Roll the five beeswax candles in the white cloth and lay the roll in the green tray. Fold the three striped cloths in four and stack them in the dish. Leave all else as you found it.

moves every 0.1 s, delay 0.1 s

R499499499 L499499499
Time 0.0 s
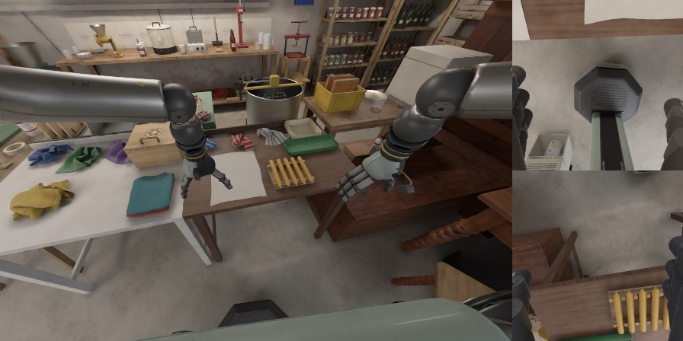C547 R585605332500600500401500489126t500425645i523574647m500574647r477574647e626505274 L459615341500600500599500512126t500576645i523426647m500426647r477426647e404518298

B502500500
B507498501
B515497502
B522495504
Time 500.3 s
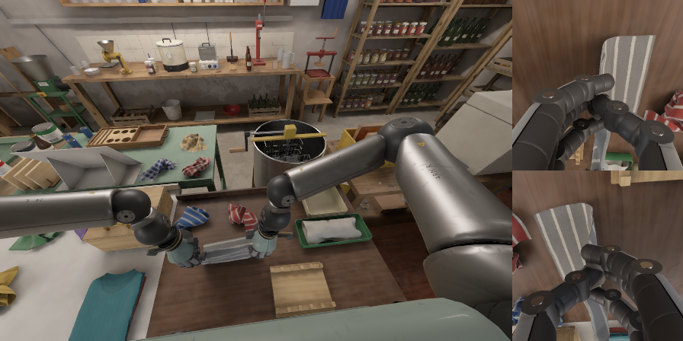C547 R502657303479598498511500401000t500494645i523495644m500510649r477495644e581557326 L451657297521598503488500599000t500504644i523505644m500491650r477504644e371559276

R503512484501500500500 L503512484501500500500
R503511484502500500500 L502511484502500500500
R502511485e495509502 L502511485
R502511484502500500500 L502511484501500500500
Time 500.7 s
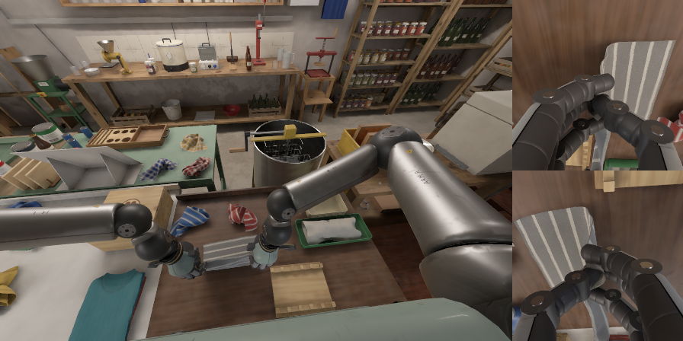C547 R502662297479598499511502401000t500494645i523495644m500510649r477495644e578562326 L452662291521598504488498599000t500504644i523505644m500491650r477504644e370564274

R503511484 L502510484502500500500
R503511484502500501500 L503510484
R503512483 L503511483502500500500
R502511483502500500500 L503511483
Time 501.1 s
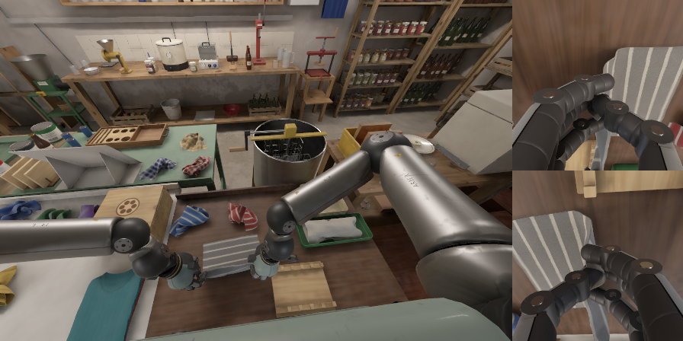C547 R504666290479598502511504401000t500494645i523495644m500510649r477495644e576567326 L453666284521598506489496599000t500504644i523505644m500491650r477504644e369567271

R502511484 L503511484501500501500
R502511484501500500500 L502511485502500501500
R503511485502500500500 L502511485502500500500e499507495
R503511484 L503511484e499508494
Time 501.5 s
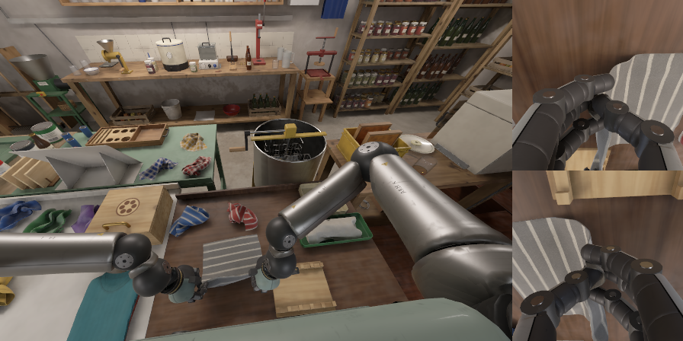C547 R504672284479598504511506401000t500494645i523495644m500510649r477495644e572573325 L453672278520598509489493599000t500504644i523505644m500491650r477504644e369572269

R503511483502500501500 L503511483502500500500e499511492
R502511483 L502510483e499511490
R503510483 L502509483
R503508485 L503508485
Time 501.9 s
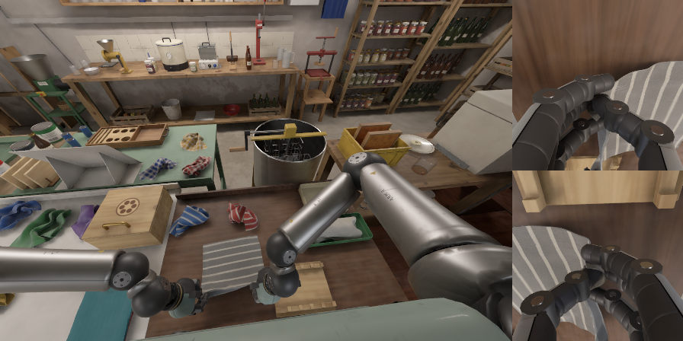C547 R505677277478597506511509401000t500494645i523495644m500510649r477495644e569580324 L454677271520597511489491599000t500504644i523505644m500491650r477504644e369576265

R502506487 L503507487
R502504490e492504498 L502504489
R502503492e493502499 L501502492
Re497502499 L501501495
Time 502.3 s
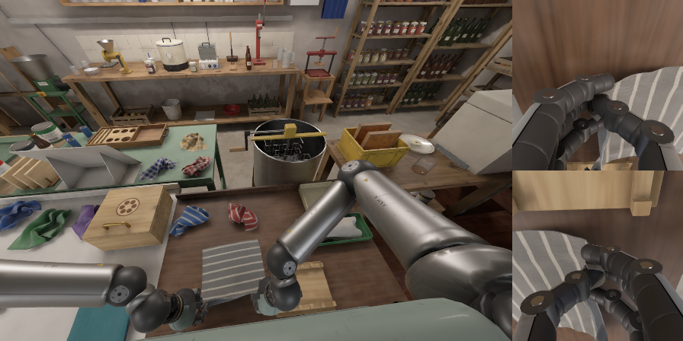C547 R505679272478597506511509401000t500494645i523495644m500510649r477495644e567583323 L455679266520597511489491599000t500504644i523505644m500491650r477504644e368579263

hold
hold
hold
hold
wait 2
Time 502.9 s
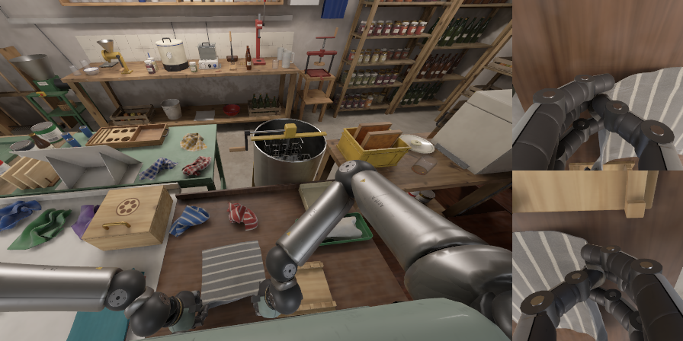C547 R506680271478597506511509401000t500494645i523495644m500510649r477495644e567583323 L455680265520597511489491599000t500504644i523505644m500491650r477504644e368579263

R500498501 L500498501500499500500
R500496503499499500500 L500496503499499500500
R500493506498499499500 L500493505498499500500
R499491509497499499500 L500491507497499500500
R498489511497499500500 L499489509497499500500
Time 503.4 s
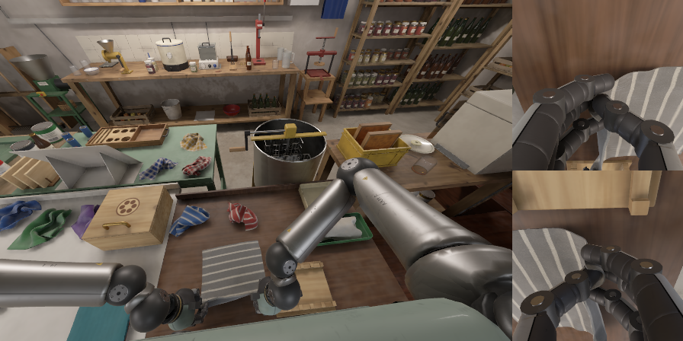C547 R505677274479598504512506401000t500494645i523495644m500510649r477495644e568579324 L454678267520598509487493599000t500504644i523505644m500491650r477504644e369577265

R498489512496499500500 L499488511496499500500
R498489513496499499500 L499489511496499500500
R498490514496499499500 L498490512496499500500
R498490514495499500500 L498490512495499500500
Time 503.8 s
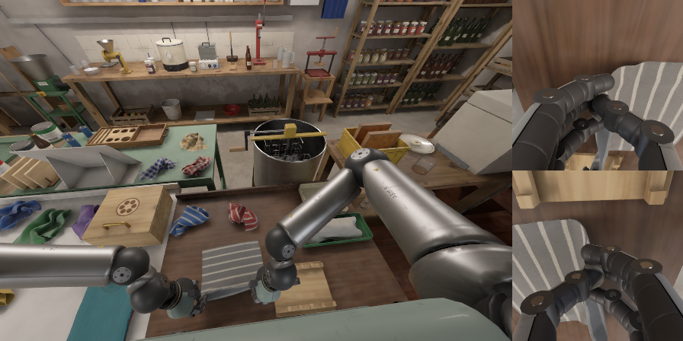C547 R504673279480598498514501401000t500494645i523495644m500510649r477495644e572573325 L454673272521598504486499599000t500504644i523505644m500491650r477504644e369572269

R498491515495498500500 L498491513495499500500
R498492516495498499500 L499492514495498499500
R497493516495499499500 L498493513494498499500
R497494516494499499500 L498494513494499499500
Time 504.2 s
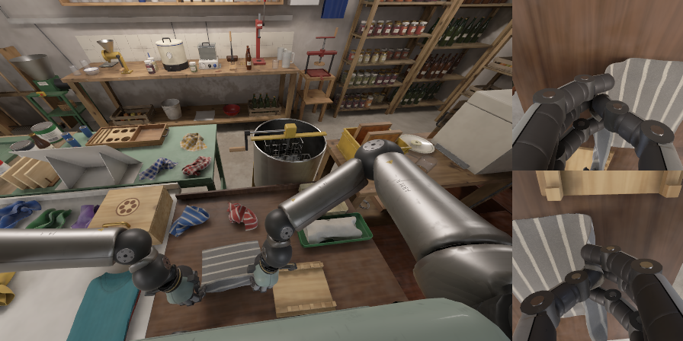C547 R503669286481598490517493402000t500494645i523495644m500510649r477495644e576567326 L452669278522598497483507598000t500504644i523505644m500491650r477504644e370568272

R498494517494499499500 L498495515494499499500
R498496517495499499500 L498496514494499500500e503492509
R497498517495499499500 L498498515495499500500e505493510
R498500517494499499500 L498500514495499499500e505496508
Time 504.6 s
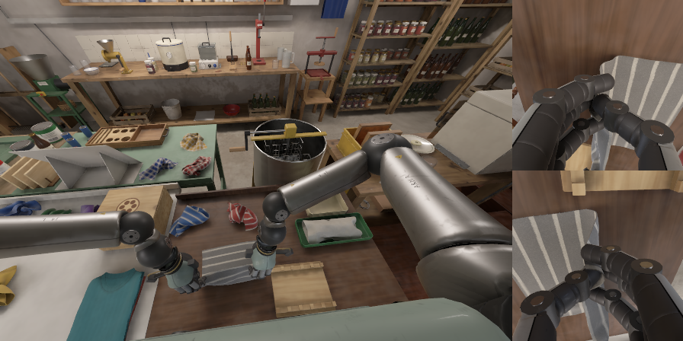C547 R501668293483597481518484403000t500494645i523495644m500510649r477495644e577564326 L451667284523597488482516597000t500504644i523505644m500491650r477504644e371565275

R498501517495498499500 L498501514495498499500
R498503517495498499500 L498502515495498499500
R498504516495499499500 L498504514495499499500
R497505516495499499500 L498505513495499499500
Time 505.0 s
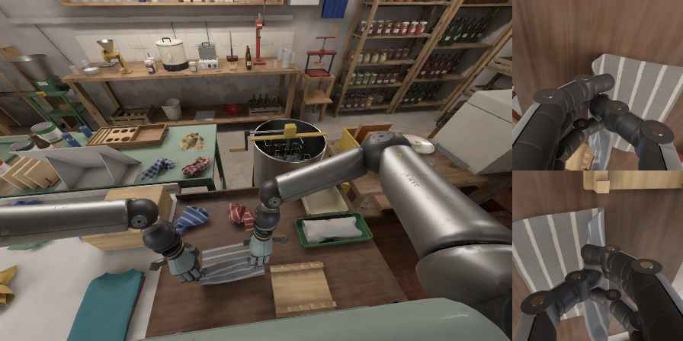C547 R500669301485595472520475405000t500494645i523495644m500511649r477495644e575564326 L450668291525595481480524595000t500504644i523505644m500491650r477504644e373564278

R497505516496499499500 L498505513495499499500
R498506516496499500500 L498506513496499499500
R498507516496499500500 L498507513496499499500
R499508515496499499500 L499508512496498500500
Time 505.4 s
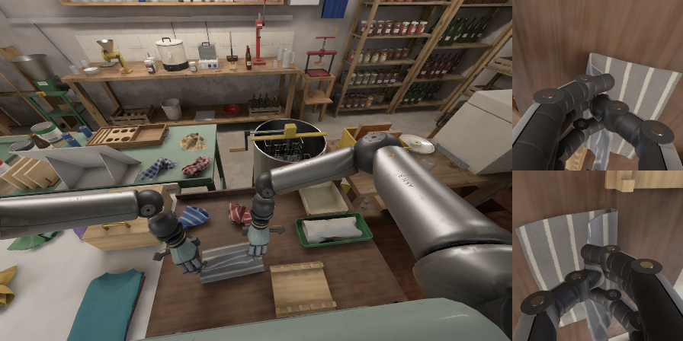C547 R499671308487593465521468407000t500494645i523495644m500511649r477495644e571566327 L449671297527593475479532593000t500504644i523505644m500491650r477504644e376566281

R499510514496499499500 L499509512496498500500
R499511512497499499500 L498511511497499499500
R499511511498499499500 L499512510497499499500
R498512512498499499500 L499512509
